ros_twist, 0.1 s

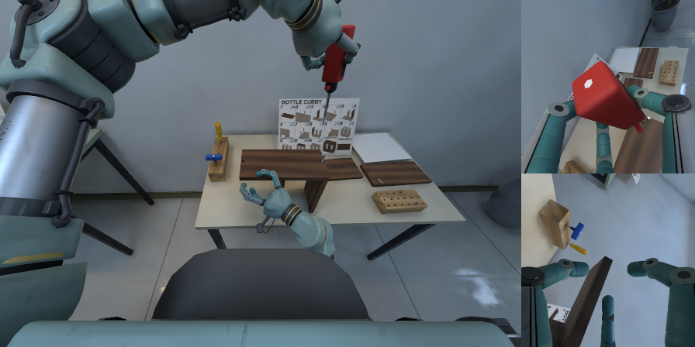R 450 32 243, 69 72 0, 0 0 100, 56, tips 0 -36 137, 31 18 137, -31 18 137. L 585 -170 560, 55 -63 -55, -72 -69 7, 31, tips 0 37 146, 9 -15 142, -7 -14 141. Base. Head 0 49. Camera 104 0 688, 66 0 -76, 0 -100 0

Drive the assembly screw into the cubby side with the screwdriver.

right_twist: {linear: {x: 0.006, y: 0.003, z: -0.003}, angular: {x: 0.00, y: 0.00, z: 0.00}}
right_gripper: {position: 0.056}
right_thumb: {thumb_x: 0.000, thumb_y: 0.000, thumb_z: 0.000}
right_index: {index_x: 0.000, index_y: 0.000, index_z: 0.000}
right_middle: {middle_x: 0.000, middle_y: 0.000, middle_z: 0.000}
left_twist: {linear: {x: -0.062, y: -0.073, z: -0.084}, angular: {x: -0.24, y: -0.27, z: -0.36}}
left_gripper: {position: 0.016}
left_thumb: {thumb_x: 0.000, thumb_y: 0.000, thumb_z: 0.000}
left_index: {index_x: 0.000, index_y: 0.000, index_z: 0.000}
left_middle: {middle_x: 0.000, middle_y: 0.000, middle_z: 0.000}
cmd_vel: {linear: {x: 0.000, y: 0.000}, angular: {z: 0.00}}
head: {pan: 0.00, tilt: 0.00}
